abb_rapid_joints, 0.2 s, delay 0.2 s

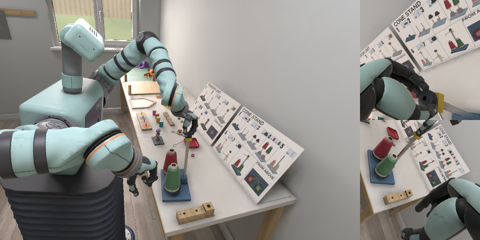R joints 75 131 -58 131 155 -62 -14, 330 -337 311, 0 1 -100, 69 72 0, 18, tips 13 18 104, 13 61 105, 5 37 62. L joints 143 24 -115 93 138 -96 158, 470 -10 279, 0 0 -100, -68 -73 0, 21, tips 14 -23 104, 20 -57 105, 5 -56 105. Torso joints 235. Base. Camera 376 -724 701, 7 89 -46, 100 -3 8
T_ROB_R: MoveAbsJ [74.6,131.4,-58.1,131.1,154.9,-61.6,-14.5], vmax, fine, tool0;
T_ROB_R: g_MoveTo 18.0;
T_ROB_R: Set_thumb [12.6,18.0,103.9];
T_ROB_R: Set_index [13.0,60.6,105.0];
T_ROB_R: Set_middle [5.4,36.6,61.8];
T_ROB_L: MoveAbsJ [143.5,23.5,-114.6,92.7,138.3,-95.8,157.7], vmax, fine, tool0;
T_ROB_L: g_MoveTo 20.7;
T_ROB_L: Set_thumb [13.7,-23.0,104.1];
T_ROB_L: Set_index [19.8,-56.6,105.4];
T_ROB_L: Set_middle [5.5,-56.1,105.0];
Set_torso [235.5];
Set_base [0.0,0.0,0.0];

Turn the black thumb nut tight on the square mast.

T_ROB_R: MoveAbsJ [74.6,131.5,-58.1,131.1,154.9,-61.7,-14.6], vmax, fine, tool0;
T_ROB_R: g_MoveTo 18.2;
T_ROB_R: Set_thumb [12.7,18.6,103.9];
T_ROB_R: Set_index [13.0,60.5,105.0];
T_ROB_R: Set_middle [5.4,36.9,62.0];
T_ROB_L: MoveAbsJ [129.8,42.6,-98.9,110.8,103.6,-79.8,119.7], vmax, fine, tool0;
T_ROB_L: g_MoveTo 5.2;
T_ROB_L: Set_thumb [13.0,-31.0,102.2];
T_ROB_L: Set_index [19.8,-52.6,104.4];
T_ROB_L: Set_middle [5.5,-52.1,104.0];
